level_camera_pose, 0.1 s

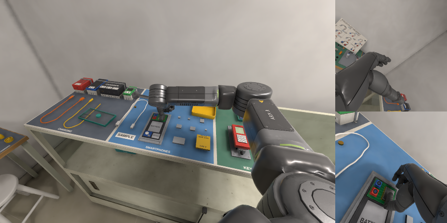R -22 456 540, 0 100 6, 24 -6 97, 20, tips 15 23 104, 16 73 108, 7 44 74, -10 40 66, -21 39 59. L -565 93 60, 9 0 100, 100 4 -9, 96, tips 15 12 123, 21 -106 124, 4 -106 125, -13 -107 122, -28 -104 102. Base. Head -32 39. Camera 470, 0 62 78, 100 0 0
R495614385500600506524494597020t500500500i500500500m500500500r500500500l500500500 L359523265509500600600504491096t500500500i500500500m500500500r500500500l500500500 B500500500 E500500

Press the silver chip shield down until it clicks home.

R495618385501600506525494597022t501498503r500499499l500500499 L359523265509500600600505491096
